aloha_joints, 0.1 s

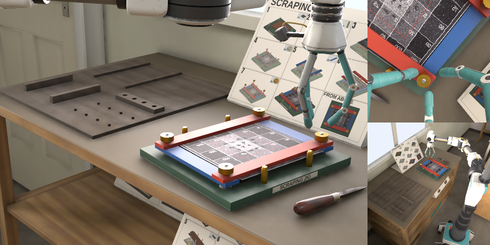R joints 85 69 -84 73 88 -88 18, 560 -631 89, 0 0 -100, 97 -24 0, 41, tips 0 -27 199, 23 13 199, -23 14 199. Torso joints 373. Base. Camera -529 -984 508, 80 49 -36, 52 -85 0
[1.477, 1.204, -1.468, 1.268, 1.530, -1.542, 0.307, 0.24, 0.000, -0.027, 0.199, 0.023, 0.013, 0.199, -0.023, 0.014, 0.199, 0.373, 0.000, 0.000, 0.000]

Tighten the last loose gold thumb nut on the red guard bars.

[1.476, 1.191, -1.465, 1.321, 1.522, -1.544, -0.124, 0.24, 0.000, -0.027, 0.199, 0.023, 0.013, 0.199, -0.023, 0.014, 0.200, 0.373, 0.000, 0.000, 0.000]
